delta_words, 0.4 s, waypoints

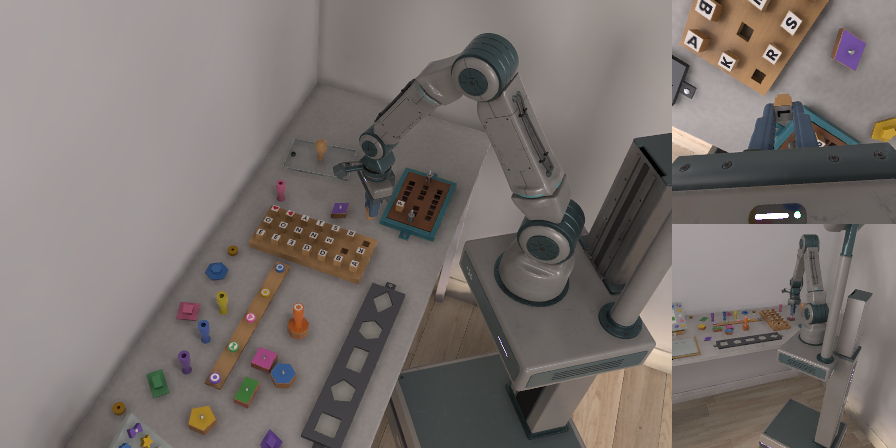R 148 1305 1189, 1 100 0, -31 0 95, 18. Base. Camera 1413, 4 75 66, 100 -5 0

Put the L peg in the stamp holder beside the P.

R right 51 away 58 ccw 26 close 18 B500500500
